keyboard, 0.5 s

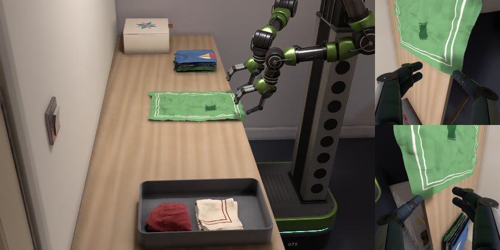R 230 855 1826, -71 70 -4, -70 -72 -5, 58, tips 0 -38 146, 12 37 146, -12 37 147. L 245 855 1601, -71 70 -6, 70 71 5, 58, tips 0 38 146, 12 -37 147, -12 -37 147. Base. Camera 914, 1 51 86, 100 -1 0

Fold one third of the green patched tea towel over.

R> d8 f7 j2 L> d8 f7 w1 j3
